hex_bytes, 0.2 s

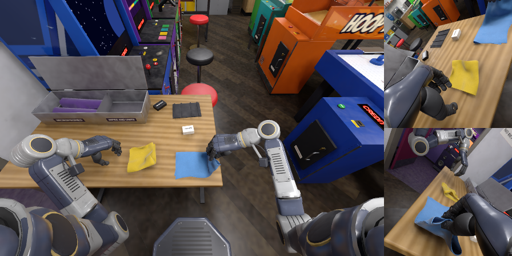R 86 558 281, -33 94 0, -94 -33 -1, 0, tips 16 42 125, 24 53 127, 3 50 126, -13 47 122, -27 48 109. L -316 531 264, 0 100 0, -57 0 -82, 35, tips 15 -22 124, 21 -72 125, 4 -72 125, -13 -72 121, -27 -74 109. Base. Head 0 52. Camera 644, 0 79 61, 100 0 0

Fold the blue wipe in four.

80289B7FE90080C819FFF800800800800800800800800800800800800800800800800800800800800800A09800800800800800800800800800800800800800800800800800800800800
